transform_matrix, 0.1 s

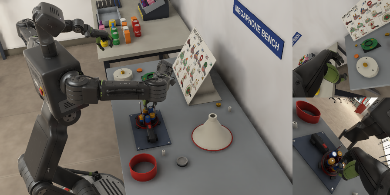R 405 -161 86, 0 1 -100, -100 6 0, 10, tips 15 30 124, 15 65 125, 6 45 63, -10 43 56, -22 42 51. L 451 377 203, 20 -4 -98, -96 17 -20, 36, tips 15 -21 124, 24 -72 125, 6 -72 125, -10 -41 66, -21 -39 60. Base. Camera -288 -1356 1163, 40 70 -59, 84 -54 -8
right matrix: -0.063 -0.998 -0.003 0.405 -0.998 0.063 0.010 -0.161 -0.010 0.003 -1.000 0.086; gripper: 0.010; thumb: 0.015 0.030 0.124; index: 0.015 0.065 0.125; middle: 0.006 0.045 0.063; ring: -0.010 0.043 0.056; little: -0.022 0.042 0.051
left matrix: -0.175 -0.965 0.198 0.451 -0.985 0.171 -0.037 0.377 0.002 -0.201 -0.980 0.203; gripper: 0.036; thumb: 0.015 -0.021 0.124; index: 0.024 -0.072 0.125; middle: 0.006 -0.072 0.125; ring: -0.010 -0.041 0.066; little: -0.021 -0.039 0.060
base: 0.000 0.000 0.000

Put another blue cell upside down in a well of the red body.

right matrix: -0.063 -0.998 -0.003 0.406 -0.998 0.063 0.010 -0.161 -0.010 0.003 -1.000 0.080; gripper: 0.000; thumb: 0.016 0.045 0.119; index: 0.017 0.048 0.120
left matrix: -0.175 -0.964 0.198 0.451 -0.985 0.171 -0.037 0.377 0.002 -0.202 -0.979 0.203; index: 0.024 -0.073 0.125; ring: -0.010 -0.041 0.065
